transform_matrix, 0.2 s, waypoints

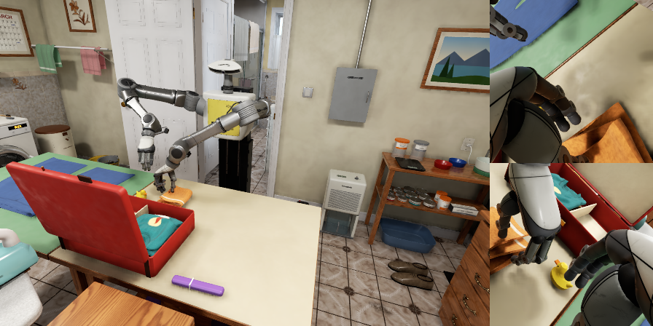R 587 -214 943, 7 2 -100, 94 34 7, 58, tips 13 14 134, 26 88 136, 7 88 135, -11 44 72. L 640 -79 860, 7 14 -99, -6 99 14, 37, tips 14 -24 134, 25 -77 135, 7 -78 135, -11 -43 71. Base. Camera 1567 610 1497, -87 -28 -40, -32 95 4
right matrix: -0.338 0.939 0.068 0.587 0.941 0.337 0.022 -0.214 -0.002 0.071 -0.997 0.943; gripper: 0.058; thumb: 0.013 0.014 0.134; index: 0.026 0.088 0.136; middle: 0.007 0.088 0.135; ring: -0.011 0.044 0.072
left matrix: -0.996 -0.056 0.065 0.640 -0.046 0.989 0.142 -0.079 -0.072 0.139 -0.988 0.860; gripper: 0.037; thumb: 0.014 -0.024 0.134; index: 0.025 -0.077 0.135; middle: 0.007 -0.078 0.135; ring: -0.011 -0.043 0.071
base: 0.000 0.000 0.000

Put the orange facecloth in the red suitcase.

right matrix: -0.329 0.942 0.059 0.587 0.944 0.328 0.022 -0.213 0.001 0.063 -0.998 0.943; index: 0.025 0.088 0.136
left matrix: -0.997 -0.052 0.063 0.638 -0.048 0.997 0.067 -0.090 -0.067 0.064 -0.996 0.875; thumb: 0.014 -0.023 0.134; middle: 0.007 -0.077 0.135; ring: -0.011 -0.044 0.071
base: -0.001 0.000 0.000
